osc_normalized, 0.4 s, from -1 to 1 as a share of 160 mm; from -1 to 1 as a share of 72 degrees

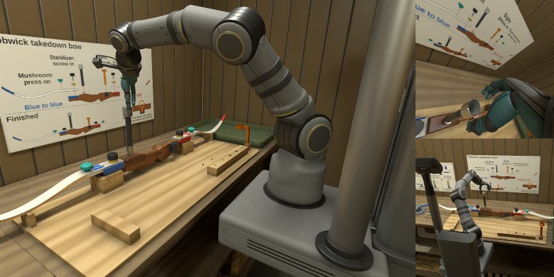R 580 60 263, 1 0 -100, 68 -74 0, 57, tips 13 5 105, 20 75 105, 5 74 105. Base. Camera -30 577 388, 50 -82 -29, -85 -53 3

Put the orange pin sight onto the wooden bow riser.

[-0.201, -0.498, -0.126, 0.004, 0.002, 0.109, -0.90, 0.002, -0.019, 0.001, 0.000, 0.015, 0.001, 0.000, 0.022, 0.000, 0.000, 0.000, 0.000]
